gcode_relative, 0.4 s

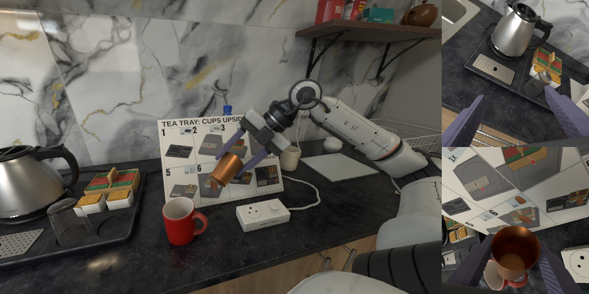R 405 -389 163, 55 30 -78, -68 -38 -63, 66. L 497 201 241, 63 -48 -60, -14 -84 53, 93. Base. Head -46 24. Camera 134 -67 406, 63 -66 -41, -72 -69 0

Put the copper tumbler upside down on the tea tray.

T1 G91 G1 X38.3 Y88.3 Z7.0 A7.7 B-0.7 C0.2 S56.4
T2 G91 G1 X9.7 Y-31.0 Z-4.9 A-11.1 B9.5 C6.7 S93.4
